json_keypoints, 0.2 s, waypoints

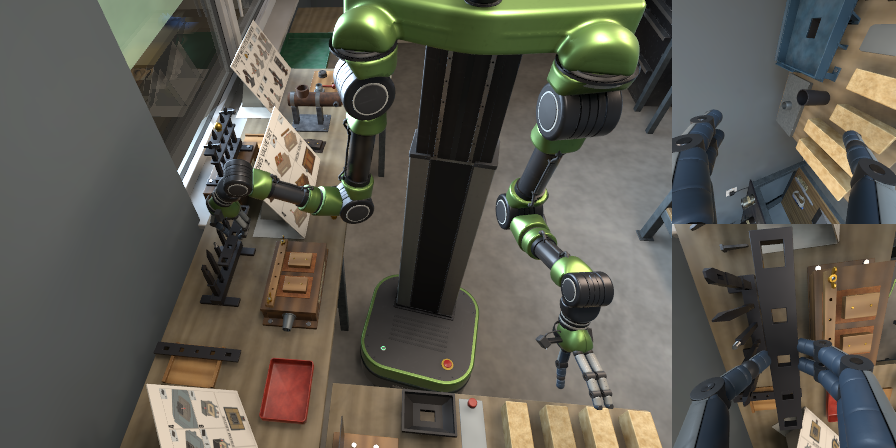R 255 -576 238, 0 2 -100, -16 99 2, 25, tips 0 -22 145, 12 21 147, -12 21 146. L 469 358 225, 78 28 -56, -50 -27 -83, 126, tips 0 75 145, 12 -74 147, -12 -74 147. Base. Camera 915 0 1214, -60 -23 -77, -29 96 -6
{"right": {"points": [254.7, -578.5, 358.1, 258.4, -598.7, 237.8, 251.2, -554.1, 238.5], "thumb": [0.0, -21.7, 144.7], "index": [11.5, 20.7, 146.5], "middle": [-11.5, 20.5, 146.3]}, "left": {"points": [375.8, 324.1, 291.9, 433.2, 338.1, 164.4, 505.7, 377.0, 285.1], "thumb": [0.0, 75.2, 145.4], "index": [11.5, -74.0, 146.6], "middle": [-11.5, -74.0, 146.6]}, "base": [0.0, 0.0, 0.000]}

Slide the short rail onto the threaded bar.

{"right": {"points": [255.0, -580.0, 359.0, 257.3, -592.9, 238.7, 252.3, -562.8, 239.3], "thumb": [0.0, 8.9, 130.3], "index": [11.5, -7.8, 133.7], "middle": [-11.5, -7.9, 132.8]}, "left": {"points": [375.8, 324.4, 291.8, 433.2, 338.3, 164.3, 505.8, 377.3, 285.0], "index": [11.5, -74.1, 146.5], "middle": [-11.5, -74.1, 146.5]}, "base": [-0.2, 0.0, 0.000]}
